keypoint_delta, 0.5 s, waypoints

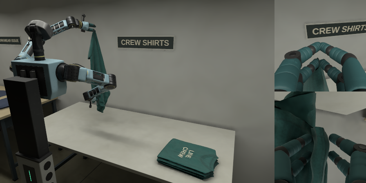R -414 592 1710, -4 41 91, -100 0 -4, 28, tips 19 -22 131, 19 23 131, -19 23 131, -19 -23 131. L -367 -16 1760, 61 21 76, 78 0 -62, 0, tips 19 4 131, 19 -4 133, -19 -7 133, -19 5 132. Base. Camera 865, 0 30 95, 100 2 0

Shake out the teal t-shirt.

R500500500483500499517500501t500510500i500491500m500491500r500509500 L500500500t500473482i500541466m500543465r500460467 B500500500
